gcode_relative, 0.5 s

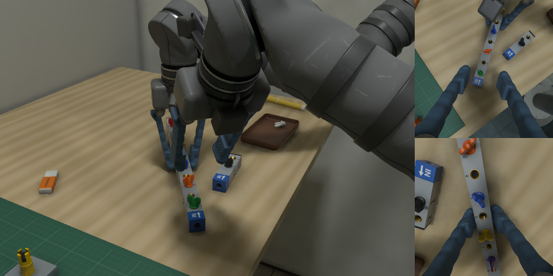R 630 -155 818, 0 0 -100, 100 3 0, 24. L 618 22 931, 10 -50 -86, -98 -19 0, 46. Camera 686 507 1207, -14 -88 -46, -99 15 1

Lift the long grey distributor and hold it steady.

T1 G91 G1 X0.3 Y0.0 Z-1.0 A-0.1 B-0.2 C0.2 S46.0
T2 G91 G1 X0.3 Y-0.2 Z0.4
